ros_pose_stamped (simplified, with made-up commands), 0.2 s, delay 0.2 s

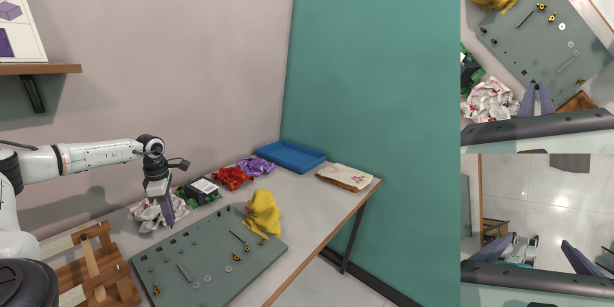R 416 -145 415, 0 0 -100, 0 -100 0, 128. L 345 604 138, 9 -4 -99, -57 -82 -2, 12. Base. Head 49 24. Camera 131 69 613, 60 69 -41, 75 -66 0
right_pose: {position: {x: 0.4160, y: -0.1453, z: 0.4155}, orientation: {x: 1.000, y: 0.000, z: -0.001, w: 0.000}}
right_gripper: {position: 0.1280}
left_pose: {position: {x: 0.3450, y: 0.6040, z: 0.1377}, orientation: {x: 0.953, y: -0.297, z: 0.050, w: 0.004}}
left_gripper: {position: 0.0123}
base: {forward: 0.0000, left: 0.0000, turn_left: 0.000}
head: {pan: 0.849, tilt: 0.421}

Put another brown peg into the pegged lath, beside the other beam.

right_pose: {position: {x: 0.4160, y: -0.1453, z: 0.4156}, orientation: {x: 1.000, y: 0.000, z: 0.000, w: 0.000}}
left_pose: {position: {x: 0.2375, y: 0.5884, z: 0.1599}, orientation: {x: 0.827, y: -0.560, z: 0.039, w: 0.040}}
left_gripper: {position: 0.0000}
